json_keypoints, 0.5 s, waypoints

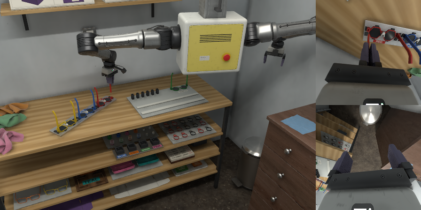R 241 -520 245, 0 0 -100, -57 -82 0, 94. L 310 525 141, 2 3 -100, -76 65 0, 5. Base. Camera -1389 459 959, 85 -12 -51, -14 -99 0
{"right": {"points": [240.8, -520.4, 365.2, 273.3, -473.3, 245.3, 208.2, -566.9, 245.1]}, "left": {"points": [307.6, 521.5, 260.5, 300.9, 533.1, 140.6, 320.0, 517.0, 140.6]}, "base": [0.0, 0.0, 0.000]}

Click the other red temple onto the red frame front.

{"right": {"points": [241.3, -520.3, 365.8, 273.1, -473.2, 245.7, 208.4, -567.1, 245.9]}, "left": {"points": [305.4, 519.8, 236.5, 300.6, 529.8, 116.6, 315.8, 516.9, 116.6]}, "base": [-0.1, 0.0, 0.000]}
